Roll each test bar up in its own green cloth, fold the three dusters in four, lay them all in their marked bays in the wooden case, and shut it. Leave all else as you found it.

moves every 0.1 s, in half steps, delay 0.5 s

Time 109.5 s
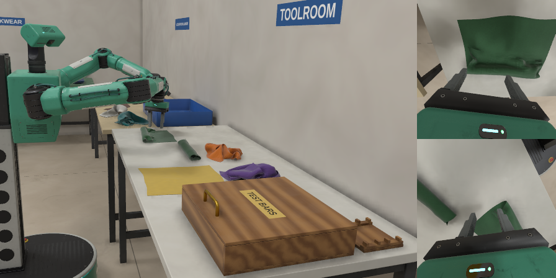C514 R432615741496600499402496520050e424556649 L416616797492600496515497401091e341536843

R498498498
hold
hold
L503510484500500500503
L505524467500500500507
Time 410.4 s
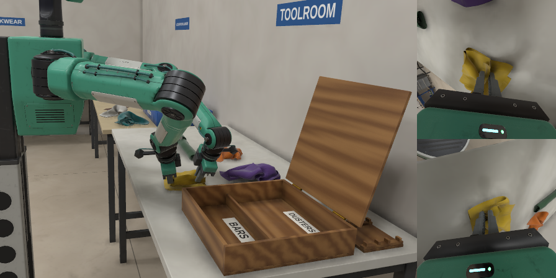C514 R463630592504583555479447582012e478536485 L489630600470583546521553418012e453542640

R501492490494500499500e500488496 L499490490494500499500
R502488482492500499504e497482490 L502486482492500499504
R503486472490500499500e492486481 L503488472490500497500
R507480465490500497500e485490471 L507480465490500497500
R505478465488500495500e485494471 L505476465488500497500
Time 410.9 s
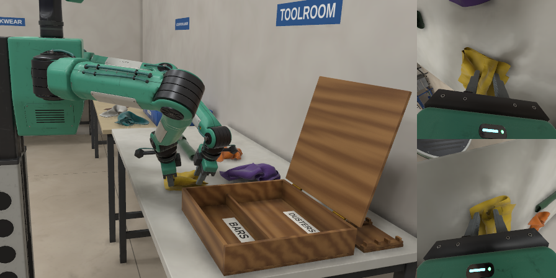C514 R464630591504584553479449583032e477536484 L489630598471585544522551417032e453542640

R503476472486500495504e490496479 L504474474486500495503
R501468486482500496500 L503468488483500493500
R498460500480500496500 L504460502482500496500
R493450511479500494500 L503450510478500496500
R489444513477500494500 L501442516475500494500
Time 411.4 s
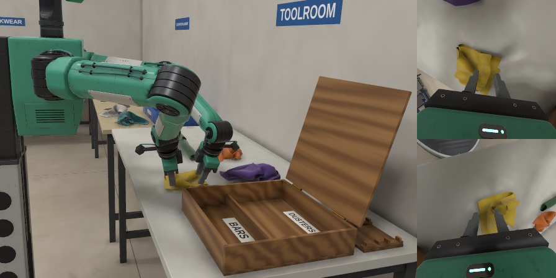C514 R466626584506589546478456587036e475533479 L491627591472589537523543413036e453540639

R487444517477500494500 L502442520477500494500
R486450521479500494503 L502450524479500494503
R485462529482500496500 L501462532482500496500
R483472540484500497500e522464584 L500470542484500495500
R482478550484500497500 L499478554484500495500
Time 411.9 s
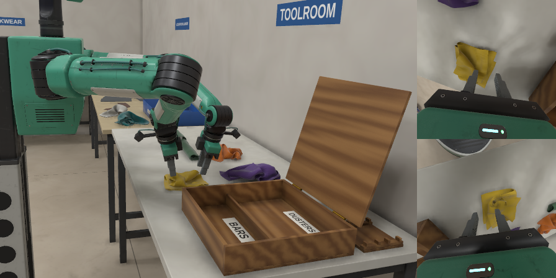C514 R466616582510595530476473593040e476526482 L493616590476595521524527407039e453533648

R481480558486500495500 L496480563486500497500
R481484556488500497500 L495482561488500497500
R484488546492500497500 L494488549492500497500
R488492527496500498500 L497492528496500498500
R493496511 L497496510
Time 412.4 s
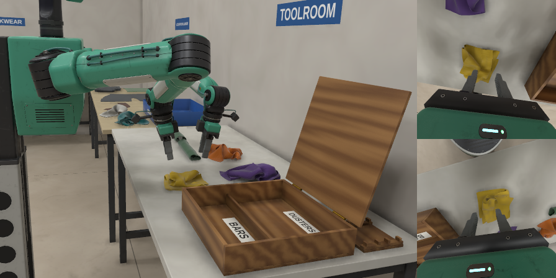C514 R462606590514598513475491596043e482515500 L493606598481598504525509404042e451526667

R498498500
hold
hold
hold
R504504504500500498492 L494504505496494504494
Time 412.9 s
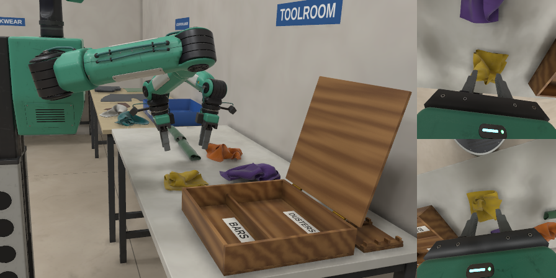C514 R459602601517598505475500597043e485511521 L493603611484599495525500403042e446525684

R510510503500500496485 L493510507495486509489
R516516505500500496500 L493514511493480511500
R519518506502500496493 L491514511491476513495
R521520508502500496500e502510504 L489516511489472513500
R521520508501500494493e501510512 L487518513489470515495
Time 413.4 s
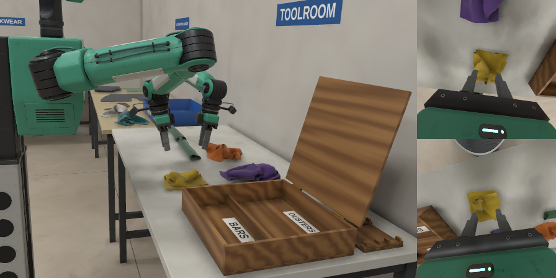C514 R459603601517598505475499597043e485511521 L493603610483598495526500403042e446525684

R521522510501500494500e503514510 L485520515487470517500
R521524508502500496495 L487520515487470517494
R523526506502500496500 L489522513489470517500
R523526506502500496492 L491522513489470515495
R521526506502500496500 L489524511489472515500
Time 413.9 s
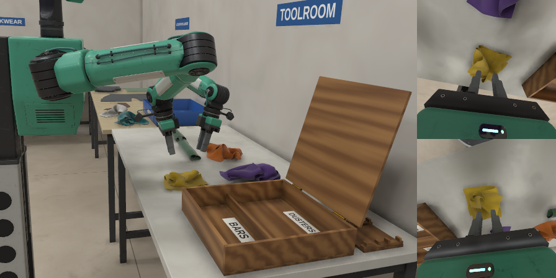C514 R465608603520598506475500597014e486513522 L491607613475595483546496411021e445530689

R516528505 L491524511489474513497
R514532505 L491526509491476511500
R512534503e503520510 L493526509493480511495
R510538503 L494526505495488509500
R510540503 L498526504498492504500
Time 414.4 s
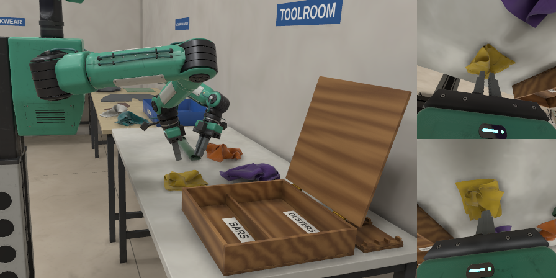C514 R471615605524597507475500597000e487518524 L488614617468588465569497428010e441539697

R510538501 L498530500
R508530501 L498534500
R506526499 L498538500
R506520495 L498538500
R505514491 L498534498
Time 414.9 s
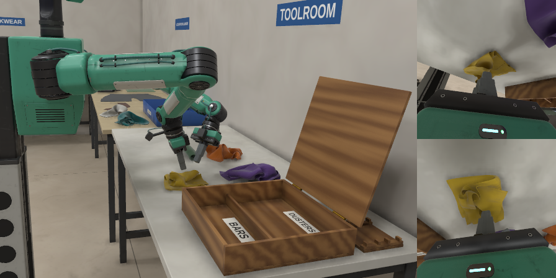C514 R475625606525597507475500597000e487523526 L487621619467582454581500441000e437546702

R505508488 L498524498
R505504484 L498512498
R502502478e499492488
R503500472e498494480
R505498467e498496472
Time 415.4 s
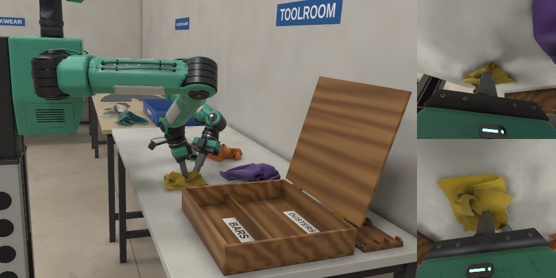C514 R477632606525597507475499597000e488530527 L487631619467582453582500442000e437552700

R505498465 Le504498496
R505498465
R505500465
R503500466
R503500466e494512458
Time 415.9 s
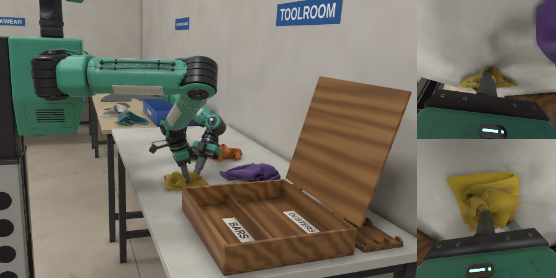C514 R479633600525597507475499597000e488529522 L487634619467582453582500442000e437554699

R503500466e492524451
R501502466e492522457
R501502470
R503498472
R501498470
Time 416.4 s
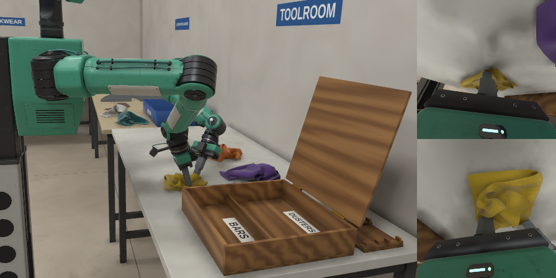C514 R481634591525597507475499597000e487528513 L487634619467582453582500442000e437553699

R501496472
R502498474e491510471
R500498478e490516473
R497496484e492514477
R489482493498500502500e495504488
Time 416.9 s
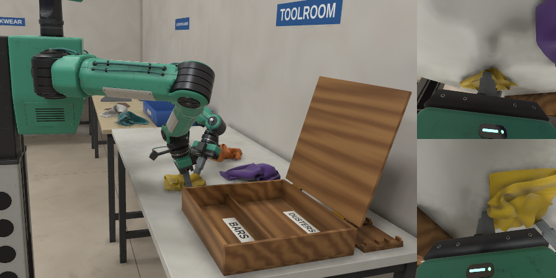C514 R482634583525597507475499597000e484532502 L487634619467582454582500442000e437553699

R482470500496500504500e499490494
R476450506497500506500e500470502
R469438509499500510500e498464502
R467436511499500508500e498464502
R467438513499500506510e501466508
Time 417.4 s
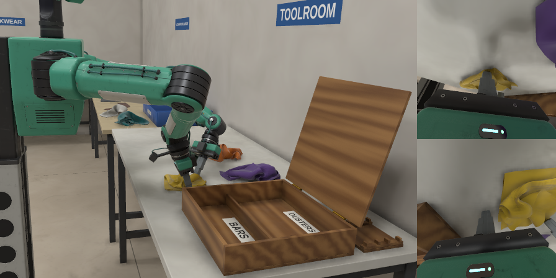C514 R482633577525597507475499597000e482533494 L487634619467582454582500442000e437553699

R464448523498500504500
R461456534498500502514
R458464546
R459464554500500500510
R462470548e513484555
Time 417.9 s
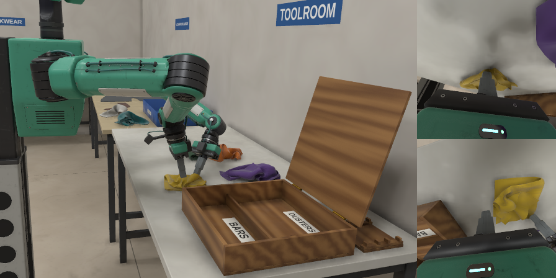C514 R475619578518598505474499597000e481526493 L487634619467582453582500442000e437554699

R469478537e508486549
R482488522
hold
hold
hold
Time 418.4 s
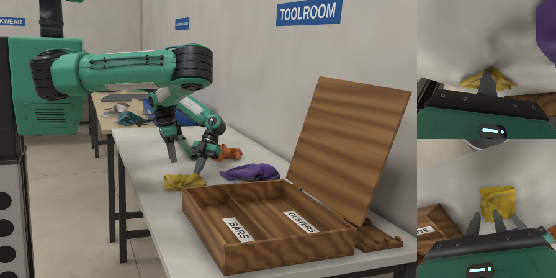C514 R465608589517598504474500597030e484521503 L487634619467582453582500442000e437553699

hold
R498498500
R499496494500496500503 L498488500500500500510
R503494486502488500500 L498472500500500500507
R504492478502482500500 L498456500500500500508
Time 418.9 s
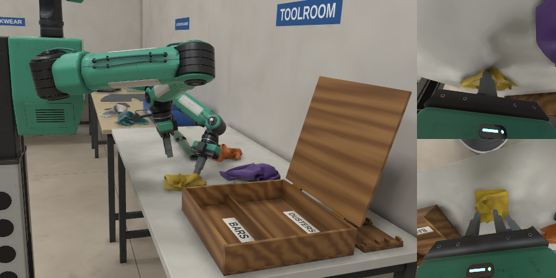C514 R463607593517598504475500597030e485519510 L487634619467582454582500442000e437553699

R505490471502476498500 L496448498
R507488467502472498503 L496450498500500500506
R507488465502470500500 L498458500
R507488463502468500500 L496472500500502500505
R511486461502466498500 L494482499502504498500
R510486457502464500503e468490429 L488490495503506494505
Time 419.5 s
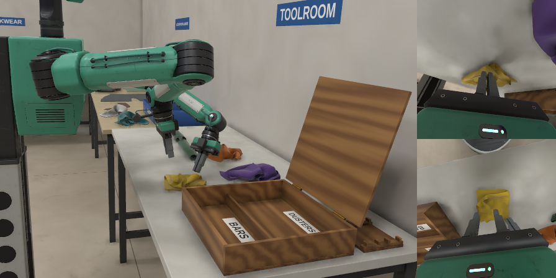C514 R463606590516598507467499594033e484518505 L487629619467582453582500442004e437550700

R510486455502462500500e463490427 L481494492505512490500
R508484455502462500500e460494431 L477496490509516487505
R508484457504462498500e458500433 L475498488511520485500
R508486457502462498504 L471498487512522481505
R508486457502462500500 L469498485514522479500
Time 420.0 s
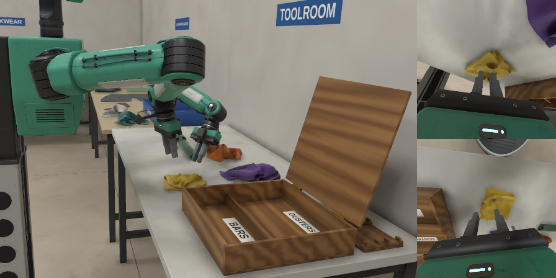C514 R466603581514598513442497581036e478517489 L486620619467583454581500441015e437545702

R508486457502464500500 L467500485514524481505
R508486459502464498500 L469498485514524481500
R509486461502466498504 L471498485512522481505
R507486465502470500500 L473498486513520483500
R505488469502472500500 L473502486511520485500
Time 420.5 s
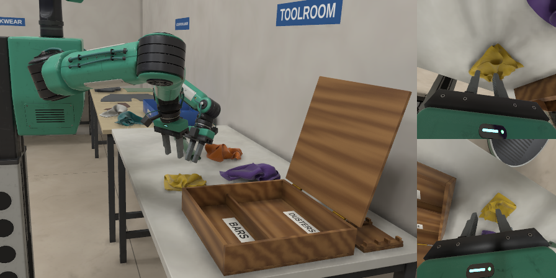C514 R469599569509597521417496556043e467515470 L481619616472590466570495429030e438539701

R505490471500474498500 L474504482511522485500
R504492476500480498503 L472510482511522485500
R502492482502484500500 L472514480511522485500
R501494488500488500500 L474518480511520487500
L474522480509520487500
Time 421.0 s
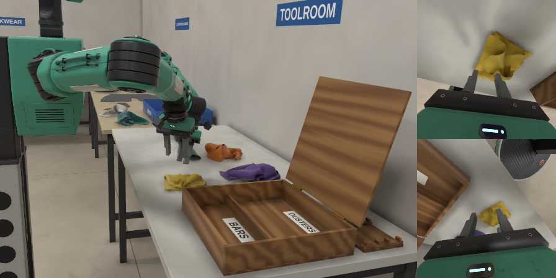C514 R472596558502597525404495527047e455518456 L473619612483597483553494416040e440532698

L479524486507516489500
L485526491505512493500e512504473
R496498502 L491528495504506496500
L496532498502502498500
L496532498
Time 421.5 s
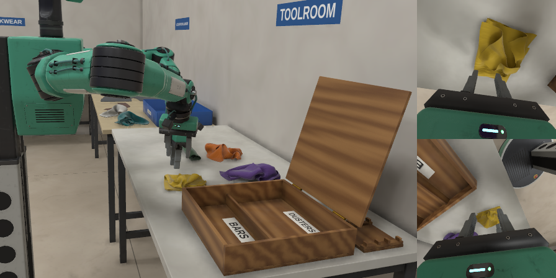C514 R473594552498596526401495509050e449520450 L467622606494600495535497406040e444528690

L496530500
L498524502
L498514502
L498506500
hold
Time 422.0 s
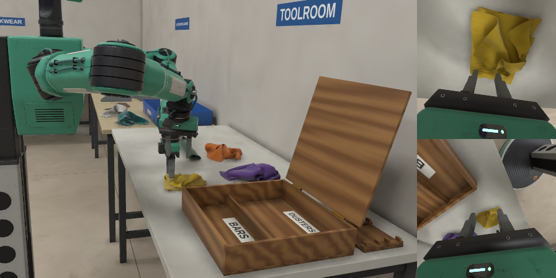C514 R473594552498597526400495509050e450520450 L464630603500600500525500403040e447530684

L498504502
hold
hold
hold
hold
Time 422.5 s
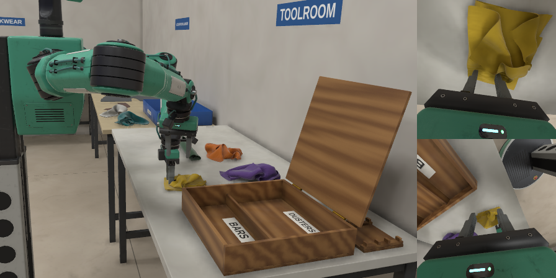C514 R473594552498597526400495509050e450520450 L464635603500600500525500403040e447534683

L496502500
L496502500498502500500
L494502503498506500500
L492502505498512500500
L489502507500518500500
L487502509500522498500
L485502509500526498500
L483502512498530500500
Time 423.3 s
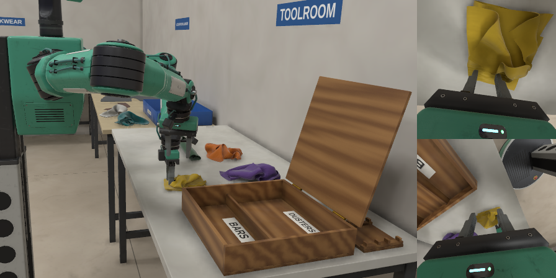C514 R473594552498597526400495509050e450520450 L464636603500600500524500403040e447534683

L481502512498534500500e499494506
L481502512500536500500
L481502512500536500500
L481502512500534500500
L481502512500534500500
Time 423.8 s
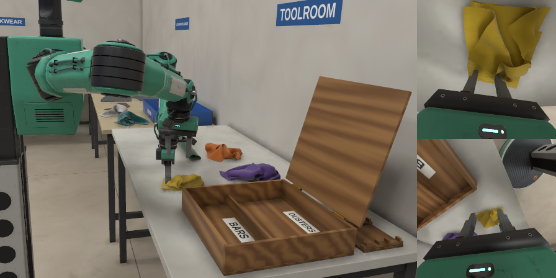C514 R473594552498597526400495509050e450520450 L461636605500600500505500400040e447533684

L479502510498534500500
L481502510498532500500
L481502510500530500500
L481502508500530500500e500490500
L479502508500532500500
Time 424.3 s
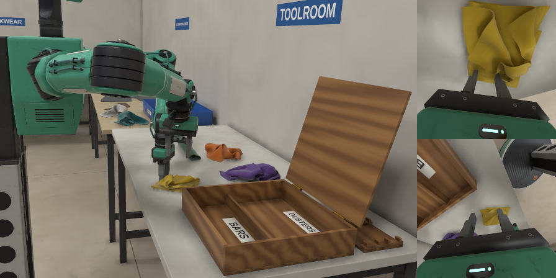C514 R473594552498597526400495509050e450520450 L457636607500600500474500404040e446531685

L477502508500534502500
L477502508498536502500
L477502510498536500500
L475502510500536500500
L475502508500536500500
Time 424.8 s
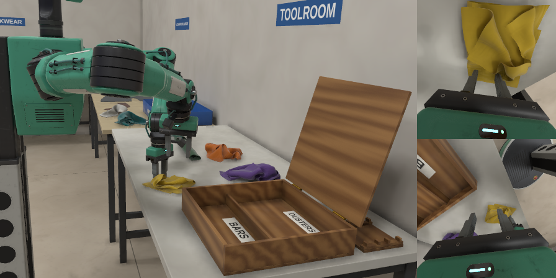C514 R473594552498597526400495509050e450520450 L453636609501600500447500415040e446529686

L474502506500534502500
L476502506500532502500e500494500
Re500494502 L478502506498530502500e502492500
L478502506498526500500e500494498
L482502506500522500500
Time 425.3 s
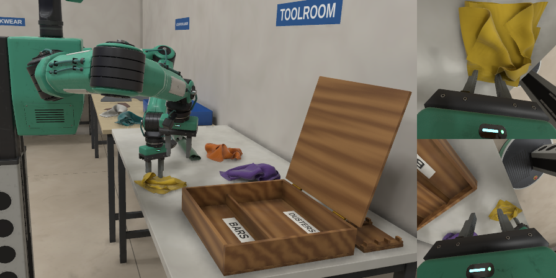C514 R473594552498597526400495509050e449520450 L448636611501600500423501437040e445527687

L484502505500520502500
L488502503500514502500
L490502503498508500500
L492494503
L494486503
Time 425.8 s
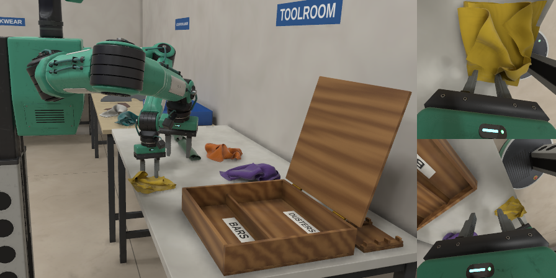C514 R473594552498597526400495509050e449519450 L443636613501600500409501459040e445524687

L496474502500500502500
L498462500500500502503
L504448498
L510438495500500500506e490452503
L517428490
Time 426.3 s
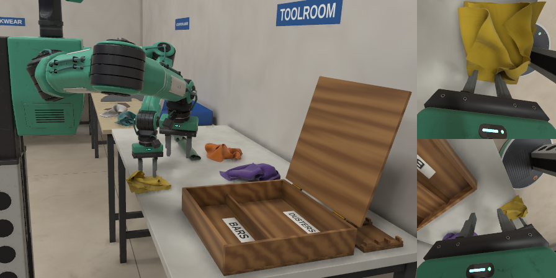C514 R473594552498597526400495509050e450519450 L441635613500600500405500468040e445523687

L521422488500500500503
L521430488
L517446490
L510470495
L502488500
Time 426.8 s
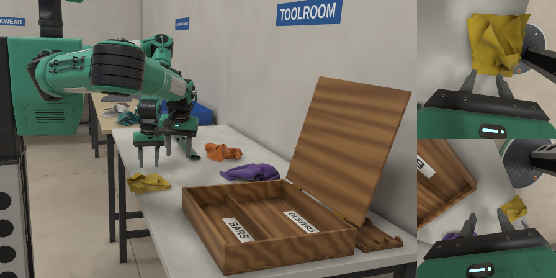C514 R473594552498597526400495509050e449519450 L443622612500600500405499468047e443515689

hold
hold
hold
hold
L496500502
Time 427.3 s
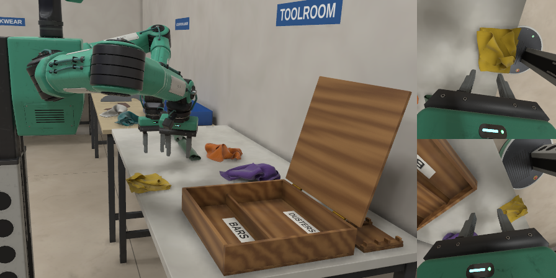C514 R473594552498597526400495509050e449519450 L448609609499600500405499468050e440505689

L496502502
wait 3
L481508492500502500503
L464518483500502500504e514508473
L452528476
L448532475
L454536478
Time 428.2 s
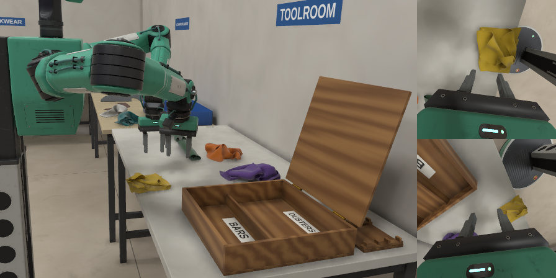C514 R473594552498597526400495509050e449519450 L448609610499600500405499468050e440506689

L467536485
L477540492
L488542497500498498503
L494544499e511532485
L496544498500500500500e509532489
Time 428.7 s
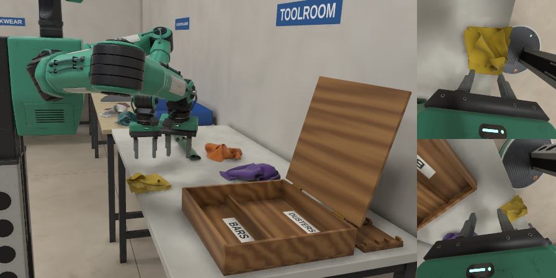C514 R473594551498597526400495509050e449519450 L439615605499600500405499468054e444508683

L496536500e507526489
L496524502
L496512502
hold
L498498500
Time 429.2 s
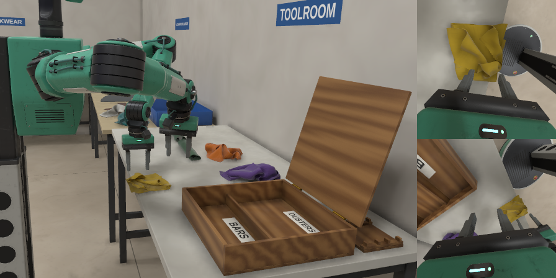C514 R473594552498597526400495509050e450519451 L434626602500600500405500468057e448517677

L498498500500500500489
hold
hold
hold
L498498500500500500490
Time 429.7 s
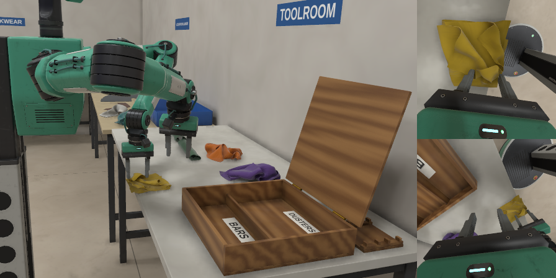C514 R473594552498597526400495509050e450519451 L434632602500600500405500468057e449521676

hold
hold
hold
L498498502500500498490
hold
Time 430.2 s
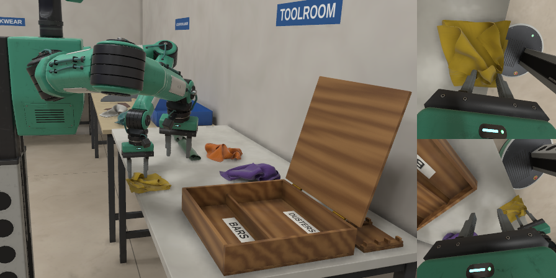C514 R473594552498597526400495509050e450519451 L434632602499600500405500468037e449521676

hold
hold
L496500500498500500490
hold
L498498502500500500500
L498498502
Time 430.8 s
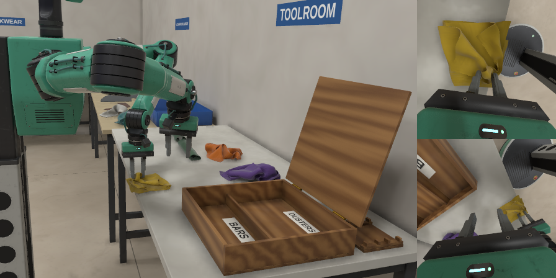C514 R473594552498597526400495509050e450519451 L434632602500600500405500468026e449521675

hold
L498500500500500500492
hold
hold
hold
hold
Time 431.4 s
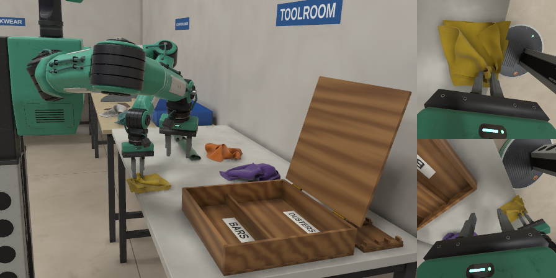C514 R473594552498597526400495509050e450519451 L434632602500600500405500468016e449521676

hold
L500486504
L503472506
L505462508
L505458508
L509456507
L511456509
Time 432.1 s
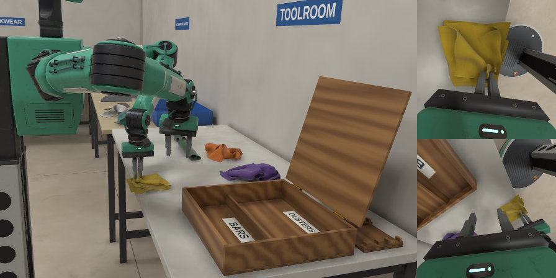C514 R473594552498597526400495509050e450519451 L434632602500600500405500468007e449521676

L517454513e484462522
L524452516e482460522
L532450519
L540452523
L544462524
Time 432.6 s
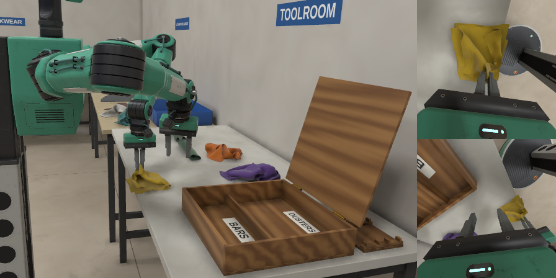C514 R473594552498597526400495509050e450519451 L436622603500600500405500468006e447514679

L546472526
L550488526
L553502527
L557512529
L559516531e499518512
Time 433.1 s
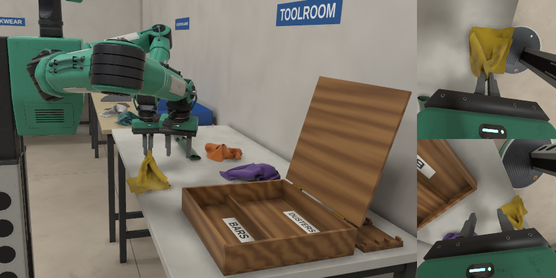C514 R473594552498597526400495509050e450519451 L444610608500600500405500468006e441505687

L557520529e501518508
L550522526
L544526524
L542532522
L540540521
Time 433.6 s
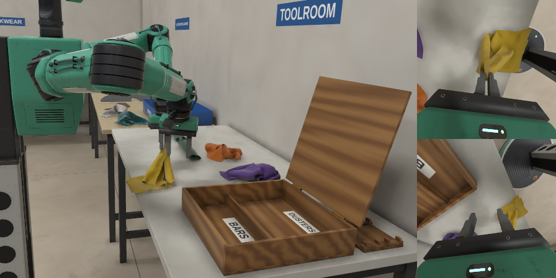C514 R473594552498597526400495509050e449519450 L458608615499600500405499468006e439506693

L538544519
L534546519
L530542517
L523532514
L517520511500500498513
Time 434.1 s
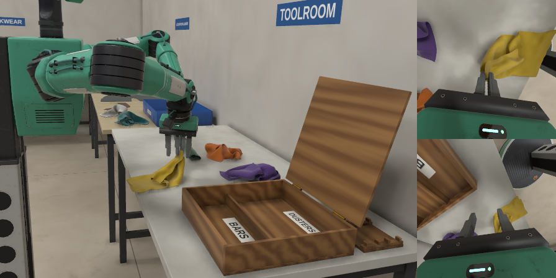C514 R473594552498597526400495509050e449520450 L472615622499600500405499468006e439512695

L511508507
L507500505500500500514
L507498505
L505498506500500500513
hold
